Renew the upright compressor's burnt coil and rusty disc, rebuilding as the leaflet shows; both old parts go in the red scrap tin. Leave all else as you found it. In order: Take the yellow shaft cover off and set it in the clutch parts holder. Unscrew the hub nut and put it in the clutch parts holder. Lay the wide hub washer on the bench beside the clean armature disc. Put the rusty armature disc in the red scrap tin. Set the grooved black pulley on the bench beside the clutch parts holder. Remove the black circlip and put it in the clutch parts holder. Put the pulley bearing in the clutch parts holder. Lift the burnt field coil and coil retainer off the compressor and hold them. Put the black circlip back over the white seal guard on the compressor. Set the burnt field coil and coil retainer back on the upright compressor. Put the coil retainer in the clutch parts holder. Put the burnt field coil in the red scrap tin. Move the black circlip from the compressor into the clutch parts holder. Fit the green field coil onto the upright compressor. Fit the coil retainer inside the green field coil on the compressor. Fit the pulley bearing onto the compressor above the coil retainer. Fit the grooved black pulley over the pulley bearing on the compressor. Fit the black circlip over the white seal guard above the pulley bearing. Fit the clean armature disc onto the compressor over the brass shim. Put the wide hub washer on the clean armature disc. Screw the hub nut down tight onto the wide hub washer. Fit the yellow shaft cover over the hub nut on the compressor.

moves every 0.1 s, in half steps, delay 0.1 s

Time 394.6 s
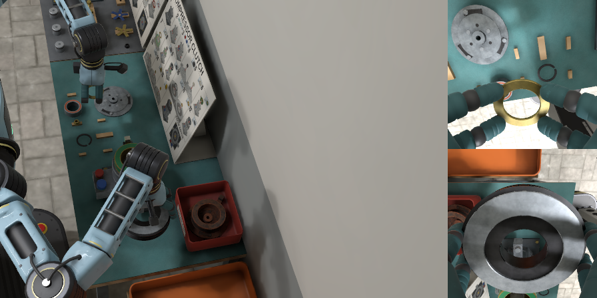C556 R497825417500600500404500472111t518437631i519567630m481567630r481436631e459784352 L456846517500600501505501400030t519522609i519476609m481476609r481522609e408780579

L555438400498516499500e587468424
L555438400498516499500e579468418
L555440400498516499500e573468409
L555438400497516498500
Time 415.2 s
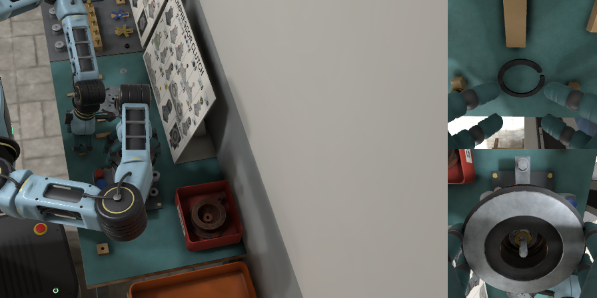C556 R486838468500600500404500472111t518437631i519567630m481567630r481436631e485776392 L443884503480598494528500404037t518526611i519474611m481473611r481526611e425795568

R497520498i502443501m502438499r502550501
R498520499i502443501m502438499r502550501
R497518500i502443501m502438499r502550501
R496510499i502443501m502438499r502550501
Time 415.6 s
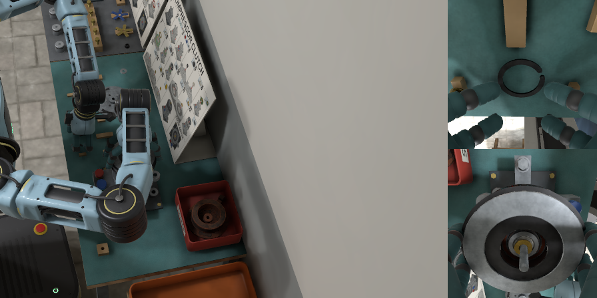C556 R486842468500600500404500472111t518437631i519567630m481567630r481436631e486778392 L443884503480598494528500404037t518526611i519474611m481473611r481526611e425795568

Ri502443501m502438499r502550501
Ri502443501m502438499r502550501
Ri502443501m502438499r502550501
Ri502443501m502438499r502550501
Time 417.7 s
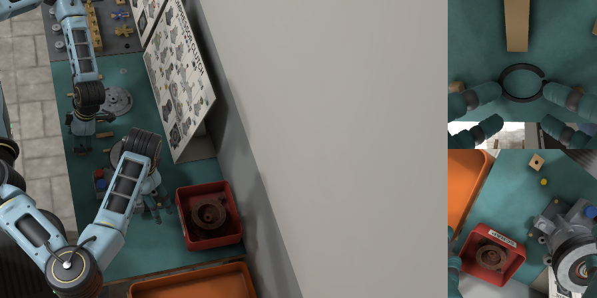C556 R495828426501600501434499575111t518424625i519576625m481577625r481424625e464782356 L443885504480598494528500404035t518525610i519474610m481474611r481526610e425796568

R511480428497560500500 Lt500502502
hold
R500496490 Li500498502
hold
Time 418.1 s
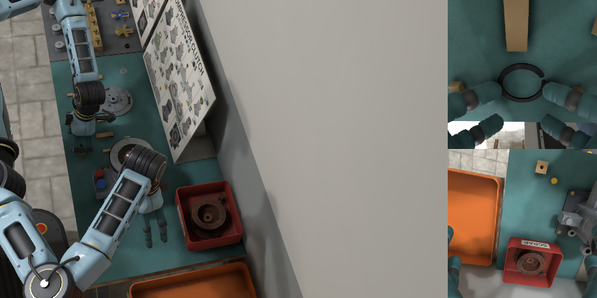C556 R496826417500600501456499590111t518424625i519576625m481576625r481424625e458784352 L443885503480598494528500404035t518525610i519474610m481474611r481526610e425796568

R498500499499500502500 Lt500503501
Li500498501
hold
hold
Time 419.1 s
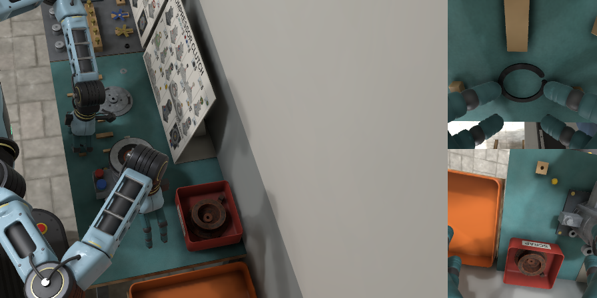C556 R497826417500600500456500590111t518424625i519576625m481576625r481424625e459784352 L443885504480598494528500404036t520526610i519474610m481474611r481526610e425796568

Lt499503502
hold
Rt500500501m500500501
Rt500503502i500497502m500497502r500503502 Lt500503502
Rt500506504i500494504m500494504r500506504
Rt500509505i500491505m500491505r500509505
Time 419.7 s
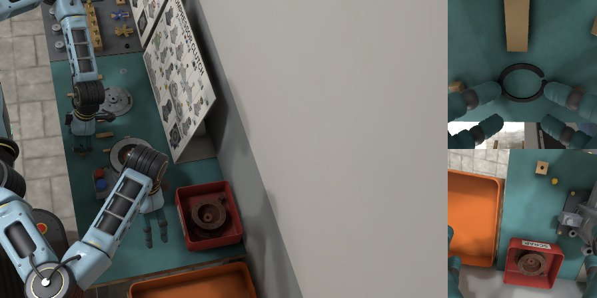C556 R497826417500600500456500590111t518425626i519576625m481576625r481425625e459784352 L443885504481598494528500404036t519526610i519474610m481474611r481526610e425795568

Ri500492505m500492505r500508505
Ri500495503r500505503
hold
Lt499504502
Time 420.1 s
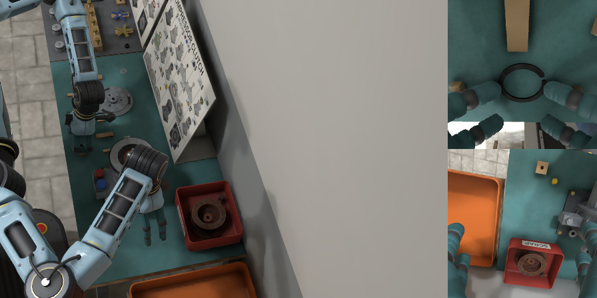C556 R497826417500600500456500590111t518433630i519567630m481567630r481433630e459784352 L443885504481598494528500404036t519526610i519474610m481474611r481526610e425795568

hold
Rt500513500i500488500m500488500r500512500 L497502500t499497499i500503499m500508498r500496499
L497502500500498503500
Rt500512500i500488500m500489500r500512500 L497500500t500492499i500504499m500502499
Rt500512500i500489500m500490500r500511500 L497500500500500500500t500497499i500504499m500503499r500494499
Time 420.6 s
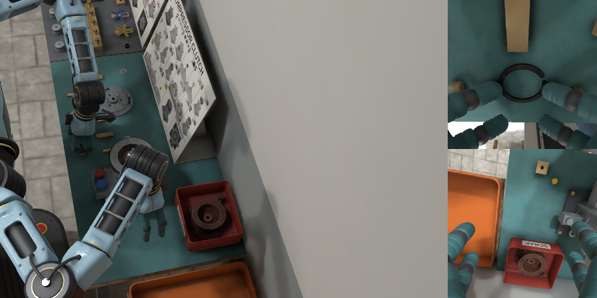C556 R497826417500600500456500590095t519445631i519557631m481557632r481444631e459784352 L443886504480598494528500404032t518524610i519475610m481480609r481523610e425796568

Rt500512495i500489499m500490499r500511499 Li500500499m500501499r500497499
Rt500512491i500489496m500490498r500511495 L497500500500500500500t500498498i500504498m500505498r500497498
Rt500517483i500489489m500490492r500511489 Lt500495497i500508496m500507497r500495497
Rt500515484i500483482m500486485r500517482 L499500502t500494496i500510494m500508495r500493495
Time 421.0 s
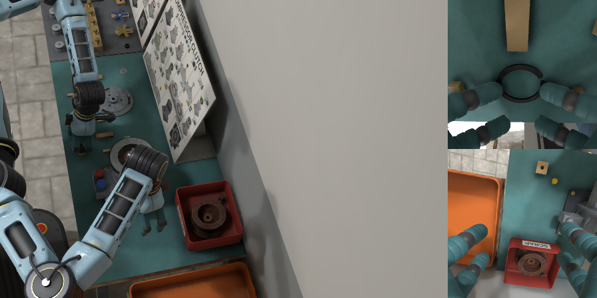C556 R497826417500600500456500590064t519462622i519542628m481544629r481458627e459784352 L443885503480598494529500404031t518522609i519475610m481483608r481519608e425796568

Rt500512488i500485484m500484483r500515484 Li500510495m500506497
Rt500507493i500488488m500487486r500512488 Lt500493496i500511494m500504498r500496498
Rt500502497i500492492m500491489r500507492 Lt500493497
Rt500502499i500498497m500497496r500502497
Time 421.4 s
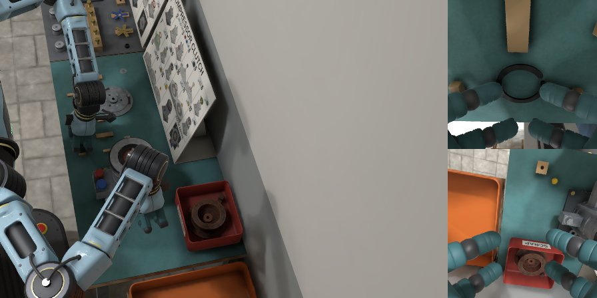C556 R497826417500600500456500590036t519475610i519528613m481529614r481473612e459784352 L443886504480598494529500404031t518522609i519475610m481489605r481513604e425796568

Ri500498498m500498498r500502498 L497498500
Rt500501500m500499500 L497496500
Rt500503498i500496498m500495498r500505498 L497480500
Rt500501499i500499499m500498499r500502499 L497452500e497470505
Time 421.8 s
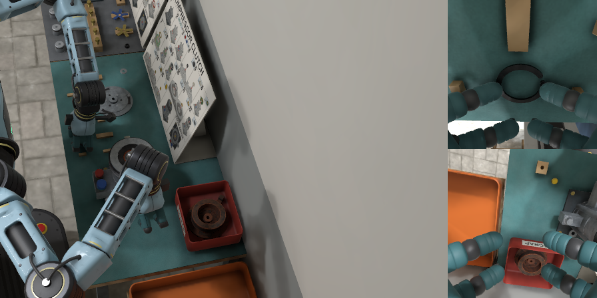C556 R497826417500600500456500590033t519476610i519525610m481526611r481475610e459784352 L443885504480598494529500404031t518522609i519475610m481489605r481513605e425796568

Rt500499500m500499499r500500499 L501424498500502500500
Rr500499500 L507404493500504500500
L518396481500510500500
L532392468500514500500
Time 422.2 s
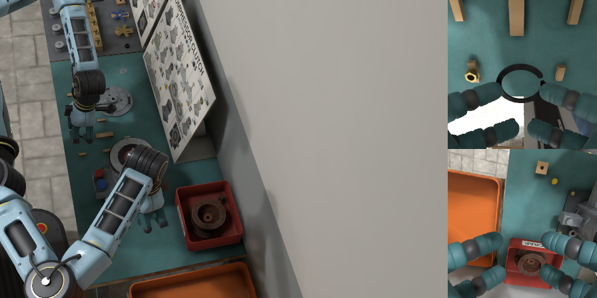C556 R497826417500600500456500590032t519476609i519524609m481524610r481476609e459783352 L444872503480598495527500404031t518522609i519475610m481489605r481513605e424789569

L543390456499518502500
L550388449499522502500
L552388446499522502500
L551388445500524500500
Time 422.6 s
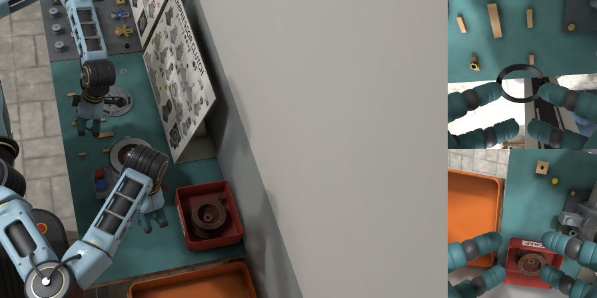C556 R497826417500600500456500590032t519476609i519524609m481524610r481476609e459783352 L452853496480598497516500401031t518522609i519475610m481489605r481513605e428781565

L554390443500524500500e535454432
L558396441500524500500e534458426
L565404435500526500500e536464413
L569412429500530500500
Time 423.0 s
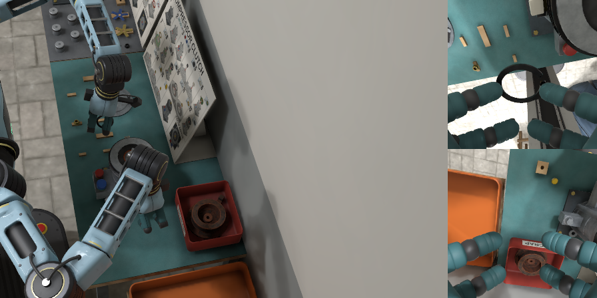C556 R497826417500600500456500590032t519476609i519524609m481524610r481476609e459784352 L462834486479598500502500400031t518522609i519475610m481489605r481513605e434773554

L573430427500532500500
L573452427498532499500
L563488437498526499500
L546530452498520499500
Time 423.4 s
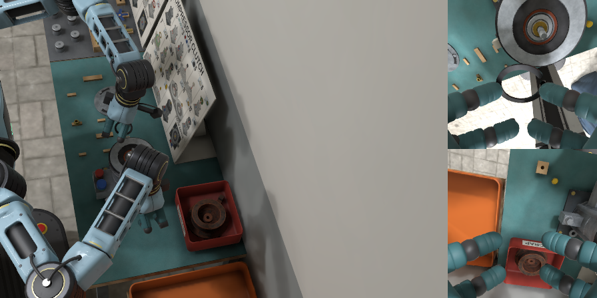C556 R497826417500600500456500590032t519476609i519524609m481524610r481476609e459784352 L476822474479598504483500401031t518522609i519475610m481489605r481513605e441770536

L527566472500512497500
L511588488
L502588497
L498578499
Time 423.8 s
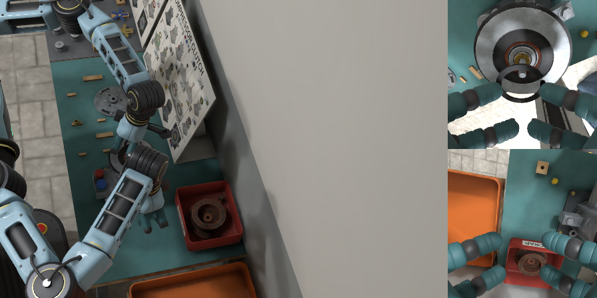C556 R497826417500600500456500590032t519476609i519524609m481524610r481476609e459784352 L481834469479598505477500403031t518522609i519475610m481489605r481513605e444775526

L497554500
L497530500
hold
hold
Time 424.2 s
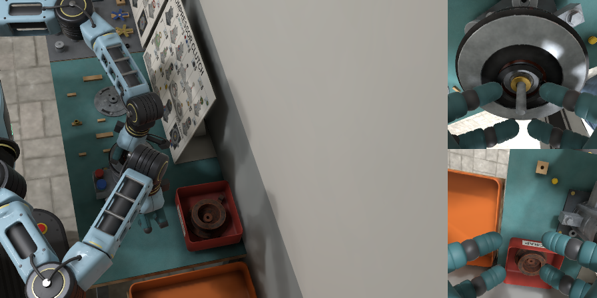C556 R497826417500600500456500590032t519476609i519524609m481524610r481476609e459784352 L481843468480598505476500403031t518522609i519475610m481489605r481513605e445780526

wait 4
L498498503
hold
hold
hold
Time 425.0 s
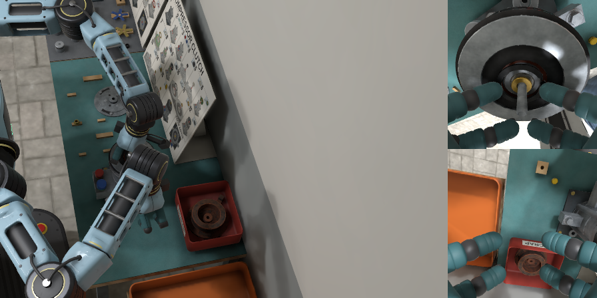C556 R497826417500600500456500590032t519476609i519524609m481524610r481476609e459784352 L481843469480598505477500403031t518522609i519475610m481489605r481513605e445780526

L496500499
L494502498
L494504498
L494508501
hold
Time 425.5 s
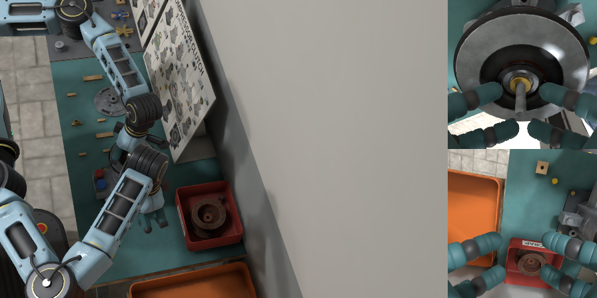C556 R497826417500600500456500590032t519476609i519524609m481524610r481476609e459784352 L481843468480598505476500403031t518522609i519475610m481489605r481513605e445780526

hold
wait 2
Lt500497498i500506497
Lt500500499i500500499
Lt500502500i500499501m500498500r500502500
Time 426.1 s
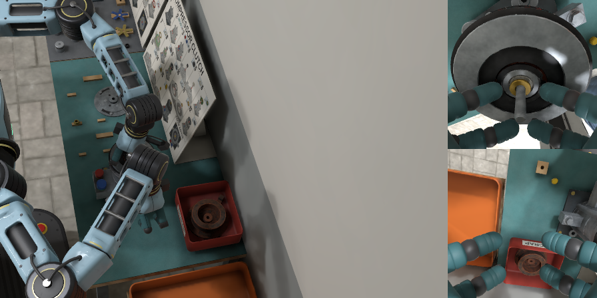C556 R497826417500600500456500590032t519476609i519524609m481524610r481476609e459784352 L481844468480598505476500403031t518522609i519475610m481489605r481513605e445781526

Lt500504501i500497502m500496500r500504500
L497492500t500505503i500494506m500488504r500510504
L497488500t500503502i500493506m500487505r500511505
L499488502i500493506m500489505r500509505
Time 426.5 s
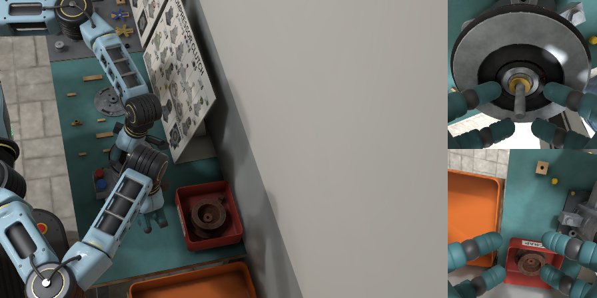C556 R497826417500600500456500590032t519476609i519524609m481524610r481476609e459784352 L480843468480598505476500403037t518526611i519473612m481483606r481518606e445781526

Li500494504m500493503r500506503
Li500496502
Lm500498501r500502501
hold
Lt500497498i500505496m500504499r500497499
Li500510493m500503499
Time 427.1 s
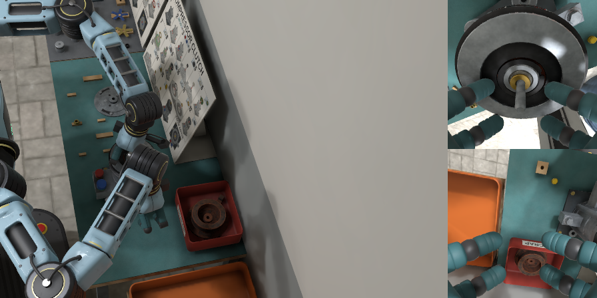C556 R497826417500600500456500590032t519476609i519524609m481524610r481476609e459784352 L480842468480598505476500403044t518527611i519467616m481474610r481526610e445780526

Li500510493
Lt500497499i500508495m500503499r500497499
Lt500498499i500502500m500505498r500495498
Lt500491495i500509496m500513493r500487493
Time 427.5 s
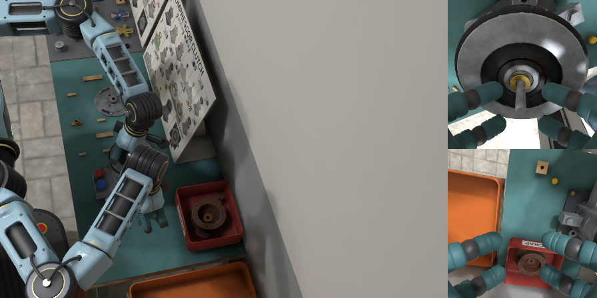C556 R497826417500600500456500590032t519476609i519524609m481524610r481476609e459784352 L480842468480598505476500403031t518524609i519476610m481477609r481523609e445780526

Lt500497499i500505498m500505498r500495498
Lt500500501i500501499m500498501r500502501
L499500504
L499506504r500505503
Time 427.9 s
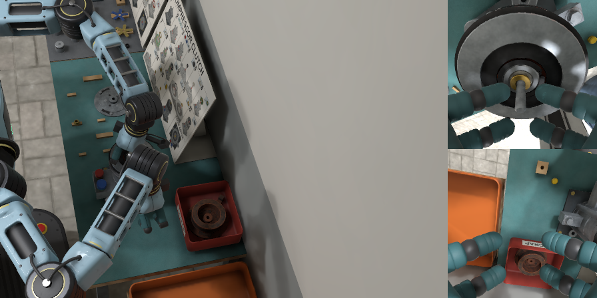C556 R497826417500600500456500590032t519476609i519524609m481524610r481476609e459784352 L480842468480598505477500403021t518519608i519482608m481484606r481516606e445780526

L498512503
L497516500
L497516500
L497518500
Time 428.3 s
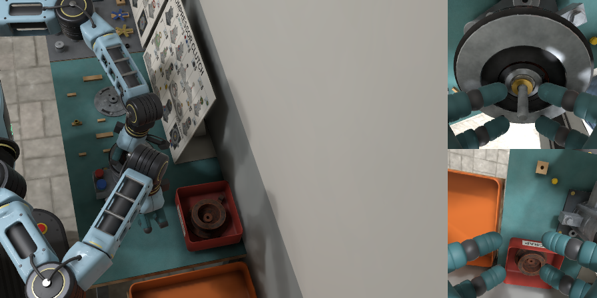C556 R497826417500600500456500590032t519476609i519524609m481524610r481476609e459784352 L481844469480598505477500403025t518520608i519479608m481480608r481520609e445781526

L499522502i500500501
L499522502t500501502i500500502
Li500500503
hold
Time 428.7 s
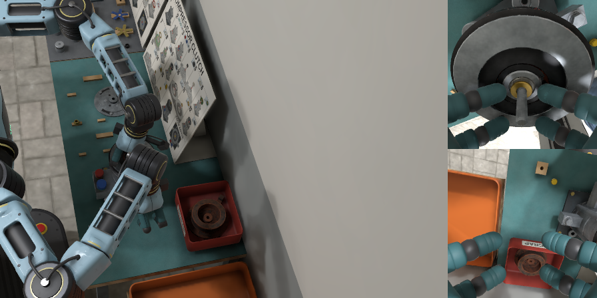C556 R496826417500600500456500590032t519476609i519524609m481524610r481476609e459783352 L481845469481598504477500403025t518520607i519479607m481480609r481520609e445781526

L498516503t500501504i500500504
L498500503
L498484503t501502504i500500505
L496482502i500500504
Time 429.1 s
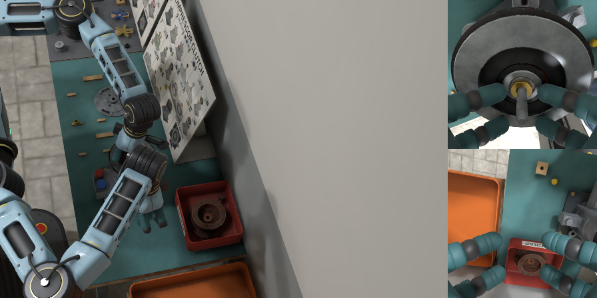C556 R496826417500600500456500590032t519476609i519524609m481524610r481476609e459784352 L481844469482598504477500403025t518520608i519479608m481480609r481520609e445781527

Li500500502
L494492501t500500499i500500499
Lt500499498i500500498
Li500500498
